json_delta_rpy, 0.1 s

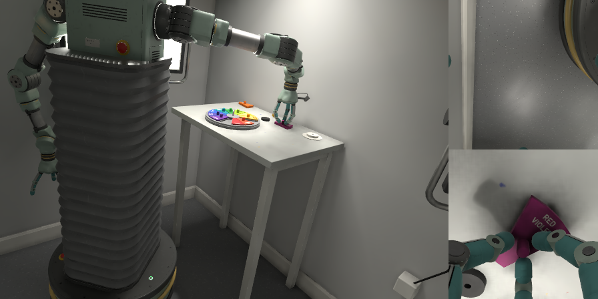R 418 -627 888, 1 0 -100, -97 24 -1, 22, tips 0 -19 147, 16 9 147, -16 10 146. L 106 387 456, 0 0 -100, 0 -100 0, 142, tips 0 82 147, 71 -41 147, -71 -41 147. Base. Camera -1027 -555 1288, 92 12 -38, 18 -97 13

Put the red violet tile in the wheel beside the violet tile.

{"right": {"rotation": {"roll": 0.0, "pitch": 0.0, "yaw": -0.3}, "grip": 0.09}}
